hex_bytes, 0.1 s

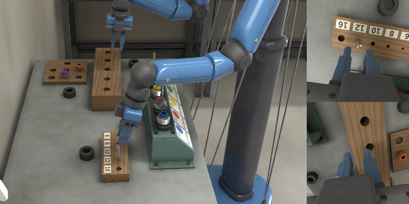R -113 750 1545, -10 99 -4, -100 -10 -2, 22. L -62 821 1066, -25 97 -2, -9 0 100, 25. Base. Camera 947, 2 54 84, 100 -4 0

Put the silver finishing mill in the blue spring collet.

800800800800800800C4A800800800800800800BB8800800800
